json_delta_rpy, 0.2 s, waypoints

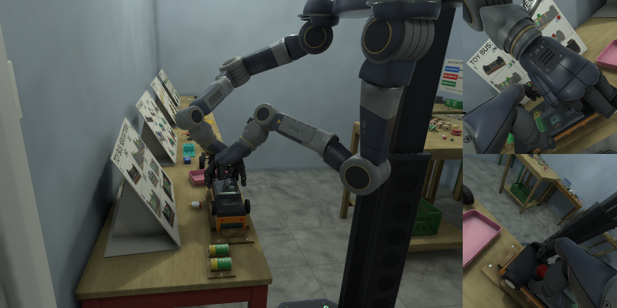R 379 -158 94, 0 0 -100, -98 -20 0, 47, tips 15 16 124, 24 78 125, 7 78 125, -10 41 65, -22 39 59. L 380 -57 113, 0 1 -100, -100 1 0, 90, tips 15 5 124, 23 -99 126, 6 -100 125, -10 -40 66, -21 -39 60. Base. Camera 496 844 530, -13 -93 -34, -99 13 2

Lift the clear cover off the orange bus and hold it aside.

{"right": {"position": {"x": -0.1, "y": 0.3, "z": -5.9}, "rotation": {"roll": 0.0, "pitch": 0.1, "yaw": 0.1}, "thumb": {"thumb_x": -0.1, "thumb_y": 0.0, "thumb_z": 0.1}, "index": {"index_x": 0.0, "index_y": 0.2, "index_z": 0.0}, "middle": {"middle_x": 0.1, "middle_y": 0.2, "middle_z": 0.1}, "ring": {"ring_x": 0.0, "ring_y": -0.8, "ring_z": 0.4}, "little": {"little_x": 0.6, "little_y": -0.5, "little_z": 0.3}}, "left": {"position": {"x": -0.6, "y": -2.4, "z": -17.1}, "rotation": {"roll": -0.4, "pitch": 0.0, "yaw": 0.3}, "grip": 0.94, "thumb": {"thumb_x": -0.1, "thumb_y": 0.2, "thumb_z": 0.0}, "index": {"index_x": 0.7, "index_y": -0.6, "index_z": -0.4}, "middle": {"middle_x": 0.0, "middle_y": 0.2, "middle_z": 0.0}, "ring": {"ring_x": -0.1, "ring_y": -0.1, "ring_z": 0.0}, "little": {"little_x": 0.7, "little_y": -0.2, "little_z": 0.6}}, "base": {"forward": 0.0, "left": 0.1, "turn_left": 0.0}}
